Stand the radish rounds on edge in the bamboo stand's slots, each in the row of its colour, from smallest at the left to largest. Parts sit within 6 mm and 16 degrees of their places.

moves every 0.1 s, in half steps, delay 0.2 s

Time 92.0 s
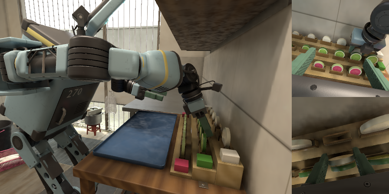C511 R555554380545588487473500404051e465496348 L519530414594521474473500404100e507498491

R534470489
R539486490
R534498489
R523506493
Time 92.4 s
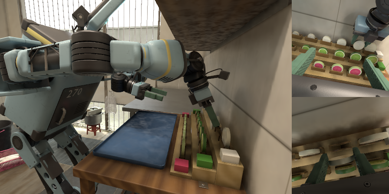C511 R561546378545589487473500404051e467494353 L519530414594521474473500404100e507498491

R515506497
R507504498
hold
hold
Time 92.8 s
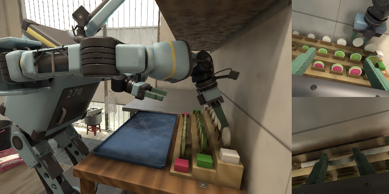C511 R566547377545589487473500404051e469496357 L519530414594521474473500404100e507498491

R499502502500502500500
R497504503
R497508503500502500500
R500512500
